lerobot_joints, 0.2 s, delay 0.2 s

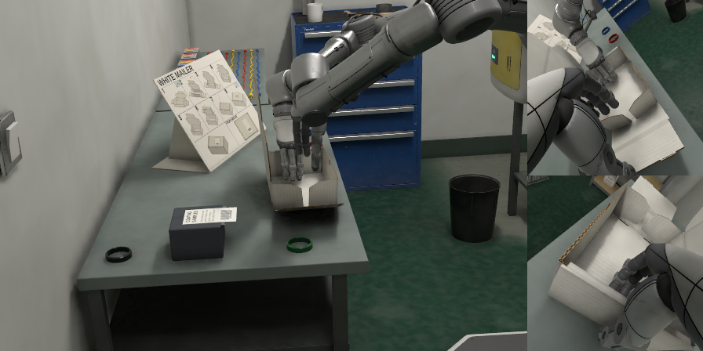R joints 60 45 -70 91 97 -54 -45, 634 -117 901, 0 -6 -100, -4 100 -6, 49, tips 13 18 134, 24 83 135, 6 84 135, -12 84 131. L joints 93 67 -118 92 -25 40 94, 599 214 1053, 0 0 -100, -8 100 0, 79, tips 11 -3 134, 25 -99 135, 6 -98 135, -11 -100 131. Torso joints 815. Base. Camera 685 1708 1580, 2 -94 -35, -100 0 -6
{"right_j1.pos": 60.5, "right_j2.pos": 45.3, "right_j3.pos": -70.4, "right_j4.pos": 90.9, "right_j5.pos": 96.8, "right_j6.pos": -54.1, "right_j7.pos": -45.0, "right_grip.pos": 48, "right_thumb_x.pos": 13.2, "right_thumb_y.pos": 17.8, "right_thumb_z.pos": 134.0, "right_index_x.pos": 24.3, "right_index_y.pos": 83.0, "right_index_z.pos": 135.4, "right_middle_x.pos": 6.2, "right_middle_y.pos": 83.8, "right_middle_z.pos": 135.2, "right_ring_x.pos": -11.6, "right_ring_y.pos": 84.5, "right_ring_z.pos": 131.1, "left_j1.pos": 93.0, "left_j2.pos": 67.5, "left_j3.pos": -117.6, "left_j4.pos": 92.3, "left_j5.pos": -25.4, "left_j6.pos": 39.8, "left_j7.pos": 93.6, "left_grip.pos": 76, "left_thumb_x.pos": 10.9, "left_thumb_y.pos": -3.2, "left_thumb_z.pos": 133.5, "left_index_x.pos": 24.8, "left_index_y.pos": -99.0, "left_index_z.pos": 135.4, "left_middle_x.pos": 6.4, "left_middle_y.pos": -98.4, "left_middle_z.pos": 135.3, "left_ring_x.pos": -11.3, "left_ring_y.pos": -99.7, "left_ring_z.pos": 131.2, "t1.pos": 815.4, "forward.pos": 0.0, "left.pos": 0.0, "turn_left.pos": 0.0}

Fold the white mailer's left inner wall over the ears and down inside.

{"right_j1.pos": 60.5, "right_j2.pos": 44.9, "right_j3.pos": -71.0, "right_j4.pos": 90.7, "right_j5.pos": 96.1, "right_j6.pos": -54.1, "right_j7.pos": -44.7, "right_grip.pos": 50, "right_thumb_x.pos": 13.0, "right_thumb_y.pos": 17.9, "right_thumb_z.pos": 134.0, "right_index_x.pos": 25.2, "right_index_y.pos": 87.1, "right_index_z.pos": 135.6, "right_middle_x.pos": 6.1, "right_middle_y.pos": 84.1, "right_middle_z.pos": 135.3, "right_ring_x.pos": -10.9, "right_ring_y.pos": 84.7, "right_ring_z.pos": 131.0, "left_j1.pos": 92.8, "left_j2.pos": 67.4, "left_j3.pos": -117.5, "left_j4.pos": 92.2, "left_j5.pos": -25.2, "left_j6.pos": 39.8, "left_j7.pos": 93.4, "left_grip.pos": 77, "left_thumb_x.pos": 10.4, "left_thumb_y.pos": -3.1, "left_thumb_z.pos": 133.5, "left_index_x.pos": 24.7, "left_index_y.pos": -98.9, "left_index_z.pos": 136.0, "left_middle_x.pos": 6.5, "left_middle_y.pos": -98.3, "left_middle_z.pos": 135.3, "left_ring_x.pos": -11.3, "left_ring_y.pos": -99.1, "left_ring_z.pos": 131.1, "t1.pos": 815.1, "forward.pos": 0.0, "left.pos": 0.0, "turn_left.pos": 0.0}
